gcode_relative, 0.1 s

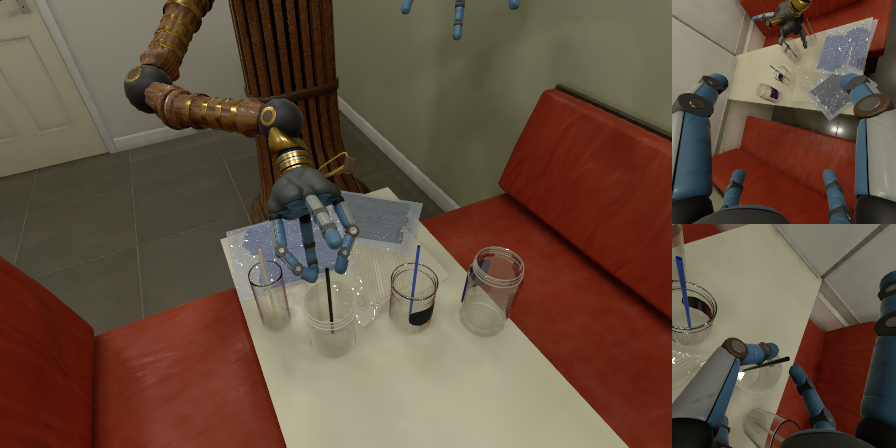R 985 -299 953, 81 -7 -58, -8 -100 0, 30, tips 0 -24 179, 145 0 158, 0 25 179, -146 0 158. L 654 167 1232, 59 -43 -69, -64 -77 -6, 195, tips 0 110 179, 110 0 179, 0 -110 179, -110 0 179. Camera 1419 -443 1461, -70 27 -67, 40 91 -5

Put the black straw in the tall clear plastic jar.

T1 G91 G1 X0.7 Y0.8 Z-0.5 A0.0 B0.0 C0.0 S29.6
T2 G91 G1 X0.0 Y0.1 Z0.0
